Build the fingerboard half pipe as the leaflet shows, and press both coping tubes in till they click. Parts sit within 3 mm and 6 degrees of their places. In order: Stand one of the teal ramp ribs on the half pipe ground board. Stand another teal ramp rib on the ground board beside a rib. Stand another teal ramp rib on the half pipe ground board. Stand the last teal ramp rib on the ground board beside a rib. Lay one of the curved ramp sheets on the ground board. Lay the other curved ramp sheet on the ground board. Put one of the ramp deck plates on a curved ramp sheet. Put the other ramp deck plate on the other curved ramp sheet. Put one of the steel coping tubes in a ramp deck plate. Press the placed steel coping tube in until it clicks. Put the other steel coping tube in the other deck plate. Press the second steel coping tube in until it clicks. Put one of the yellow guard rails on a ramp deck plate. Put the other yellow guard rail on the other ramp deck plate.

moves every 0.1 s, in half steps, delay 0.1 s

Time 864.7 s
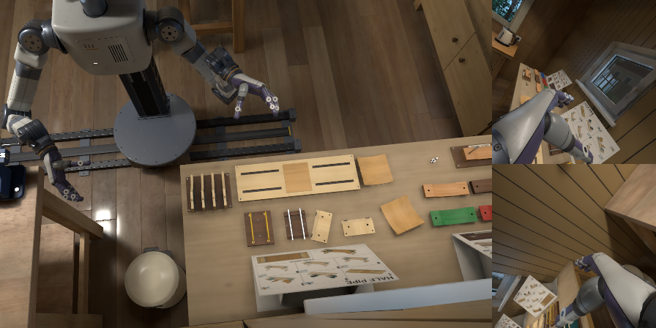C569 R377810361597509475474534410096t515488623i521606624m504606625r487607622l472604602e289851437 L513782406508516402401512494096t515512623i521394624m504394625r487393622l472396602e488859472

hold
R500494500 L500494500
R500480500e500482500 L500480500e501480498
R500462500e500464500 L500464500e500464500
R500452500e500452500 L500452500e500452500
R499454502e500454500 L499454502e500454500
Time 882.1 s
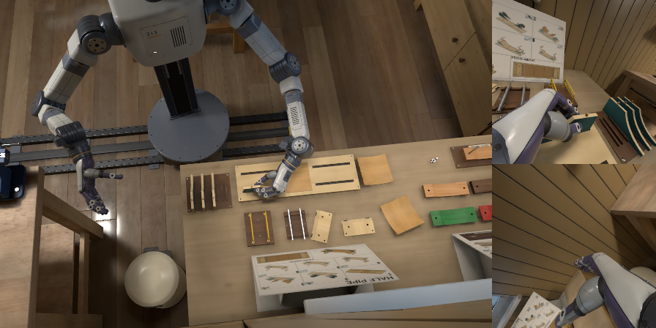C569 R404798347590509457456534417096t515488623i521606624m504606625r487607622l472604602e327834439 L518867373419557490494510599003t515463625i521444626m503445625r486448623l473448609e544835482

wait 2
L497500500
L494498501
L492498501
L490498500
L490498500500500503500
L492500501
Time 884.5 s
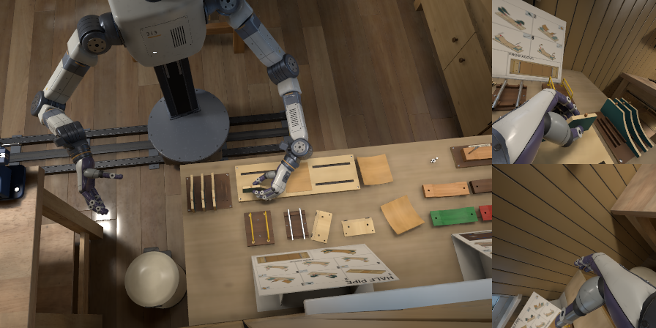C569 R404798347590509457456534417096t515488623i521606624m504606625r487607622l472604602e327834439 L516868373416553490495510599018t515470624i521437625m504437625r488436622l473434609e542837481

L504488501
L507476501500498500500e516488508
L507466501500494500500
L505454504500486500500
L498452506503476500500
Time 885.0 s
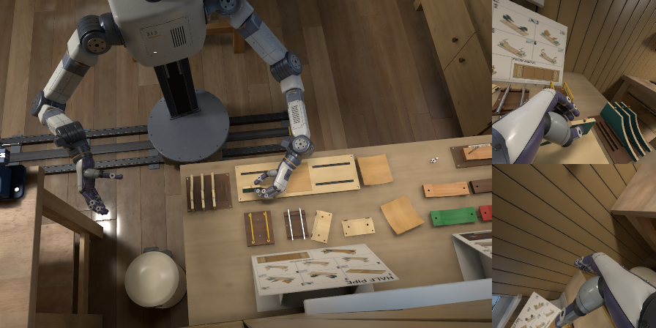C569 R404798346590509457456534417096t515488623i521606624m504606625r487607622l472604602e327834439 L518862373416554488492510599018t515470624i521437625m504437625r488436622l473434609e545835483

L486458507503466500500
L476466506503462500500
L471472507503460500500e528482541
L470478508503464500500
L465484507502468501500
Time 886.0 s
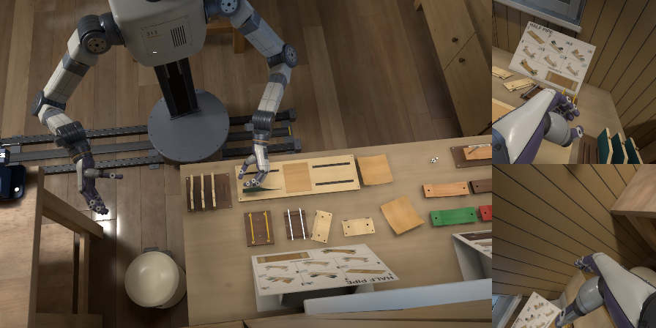C569 R404798347590509457456534417096t515488623i521606624m504606625r487607622l472604602e327834439 L504850375439556444436506576018t515470624i521437625m504437625r488436622l473434609e543843498

L433502509504440501500e343578479
L427508510506436502500e362552469
L424512507506434502500e391524453
L425520505506436502500e418504439
L429524504504438501500e420496436
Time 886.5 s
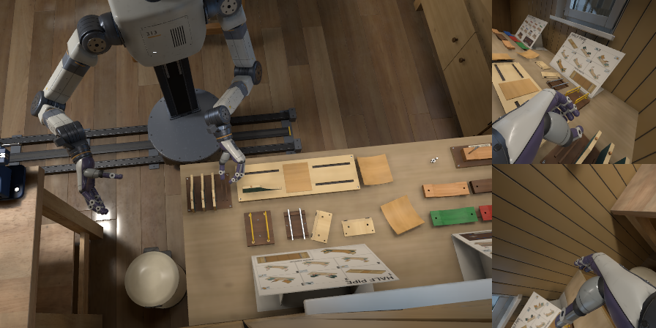C569 R404798347590509456456534417096t515488623i521606624m504606625r487607622l472604602e327834439 L488851377474557422406502533018t515470624i521437625m504437625r488436622l473434609e509860493

L438528503503444503500e418494442
L448526503503452503500e433486447
L462522502504466501500e457484454
L476514501503478500500e478486466
L490510500503488500500e494492479
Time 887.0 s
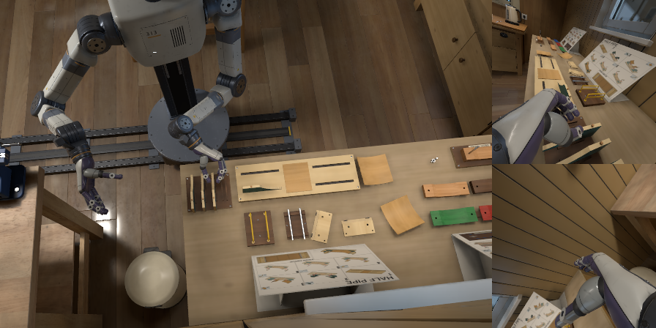C569 R404798347590509456456534417096t515488623i521606624m504606625r487607622l472604602e327834439 L477856377506558419400500493018t515470624i521437625m504437625r488436622l473434609e492858479

Le506492487
hold
hold
hold
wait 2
L500504497e507498495
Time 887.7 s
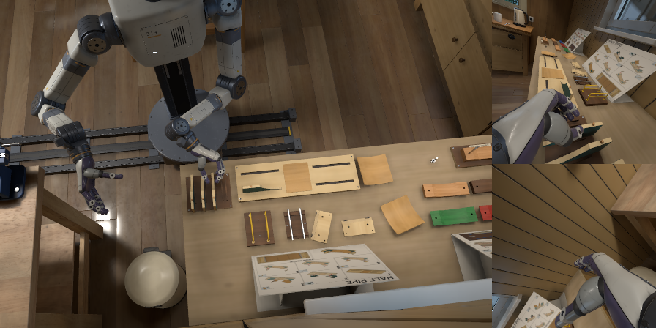C569 R404798347590509457456534417096t515488623i521606624m504606625r487607622l472604602e327834439 L476857377509559420401500489018t515470624i521437625m504437625r488436622l473434609e492856476

L499508494e513494490
L500514487e520490483
L501520483e524486478
L502528476e523484475
L502530473e512486479
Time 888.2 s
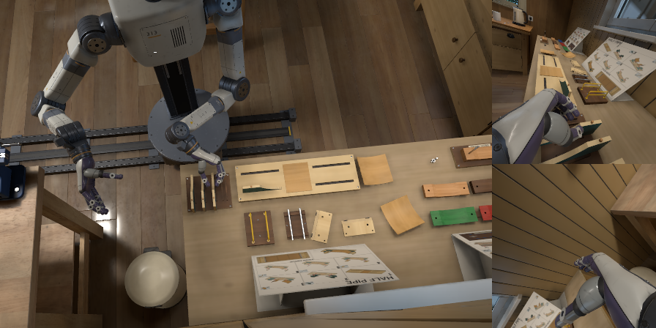C569 R404798347590509457456534417096t515488623i521606624m504606625r487607622l472604602e327834439 L476860375509559420401500489018t515470624i521437625m504437625r488436622l473434609e496854472

L502528473e508486481
L501524477e504488485
L502518486e506490489
L500510490e508492491
L501504496e508496494
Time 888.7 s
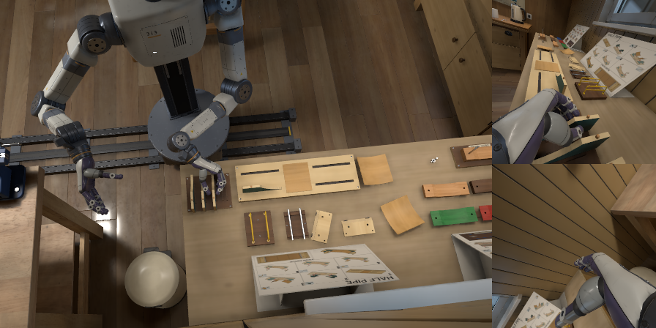C569 R404798347590509457456534417096t515488623i521606624m504606625r487607622l472604602e327834439 L476867369509559420401500489018t515470624i521437625m504437625r488436622l473434609e498851468

hold
hold
Lt500495500i500504500m500504500r500506500l500504500
hold
Li500504500m500504500r500506500l500504500
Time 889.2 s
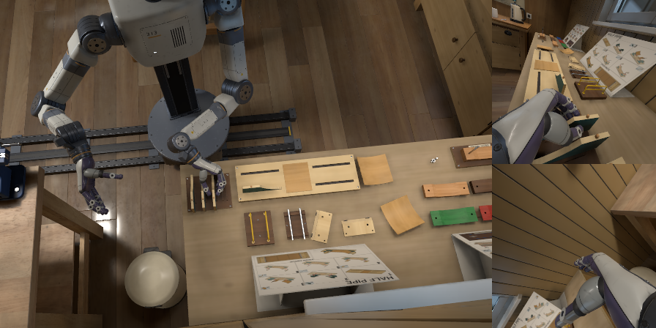C569 R404798347590509457456534417096t515488623i521606624m504606625r487607622l472604602e327834439 L476867369509559420401500489014t515468624i521439625m504439625r488439622l473436609e498850467

Lt500496500i500505500m500505500r500506500l500504500
Lt500496500r500506500l500504500
Lt500498500i500505500m500505500r500501499l500504500
Lt500499500i500502500m500501500r500502499l500505500
Lt501491497i499503499m500501499r500503499l500505500
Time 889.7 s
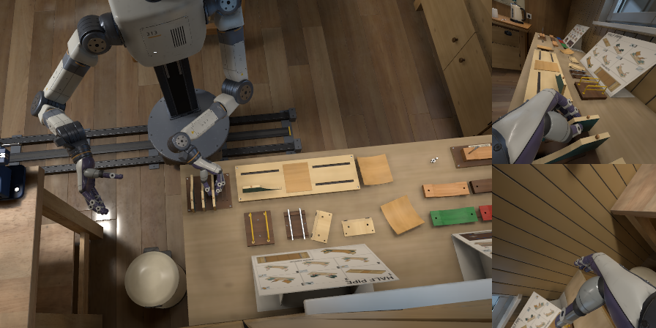C569 R404798347590509457456534417096t515488623i521606624m504606625r487607622l472604602e327834439 L477867369509559420401500489006t515465625i521444626m504444626r487444622l473442609e499850467

Lt501483494i499506497m500503498r500503499
Lt502478491i499509496m500505497r501504498l500501500
Lt502480492r501505498l501501500
Li500511496m500506498r501504498
hold
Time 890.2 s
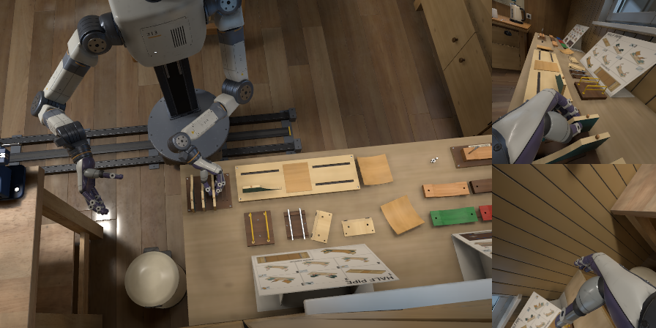C569 R404798347590509457456534417096t515488623i521606624m504606625r487607622l472604602e327834439 L477867369509559420401500489004t516463624i521444625m504444625r487444622l473444609e499850467

Lt501481493i499511496l500502499
Lr500503499
hold
L498498499
L498494499
L499484502499500502500
L499474502
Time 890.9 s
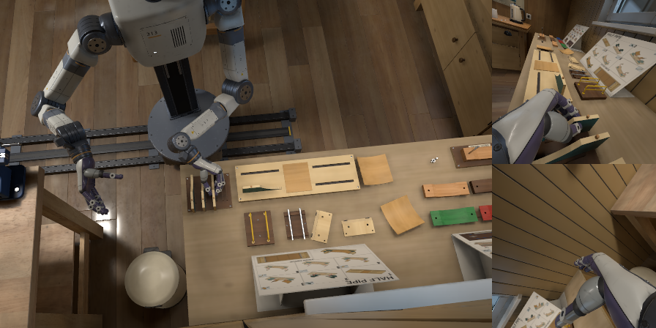C569 R404798347590509457456534417096t515488623i521606624m504606625r487607622l472604602e327834439 L477867369509559420401500489004t515463624i521444625m503444625r487444622l472445609e499850467

L503466503499504502500
L512464505500512503500
L528470510502524504500
L543478517502538504500e595500542
L555486522502550507500e624492561
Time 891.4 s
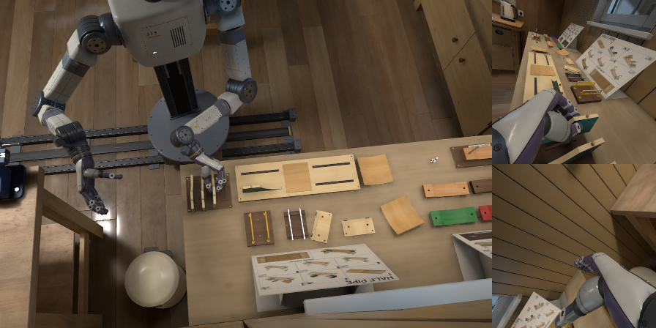C569 R404798346590509457456534417096t515488623i521606624m504606625r487607622l472604602e327834439 L478859370501559419400498498003t516463624i520444626m503445625r487445622l473446609e505850468

L559490526502558507500e637480573
L564496527504564508500e643464582
L564502527505566507500e638446581
L565504528506566508500e630426575
L564506527506566508500e619410563
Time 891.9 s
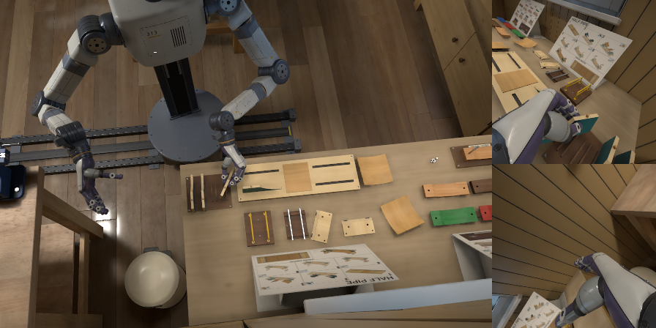C569 R404798347590509457456534417096t515488623i521606624m504606625r487607622l472604602e327834439 L491857376459560432412492546003t516463624i520444626m503445625r487445622l473446609e537844486

L559506523505560507500e598402545
L553508521506554505500e579400524
L547506518506548502500e565396507
L544506513506542502500t500481493i500512495m501505497
L541506510506536502500
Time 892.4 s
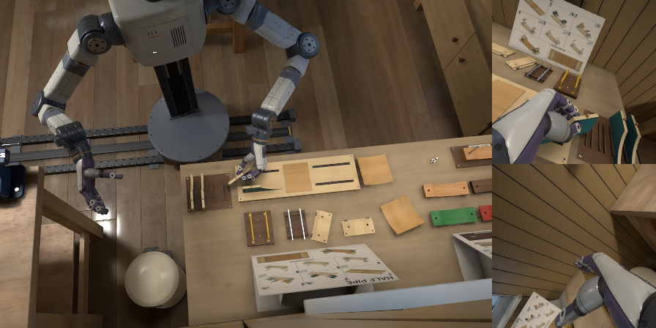C569 R404798347590509457456534417096t515488623i521606624m504606625r487607622l472604602e327834439 L503859384429561464446485583003t516463624i520444626m503445625r487446622l473446609e561820495

L536506509504532501500e515460492
L535504508504532501500e501496498
L534506512506536499500
L535504514506542499500
L529504511504538501500
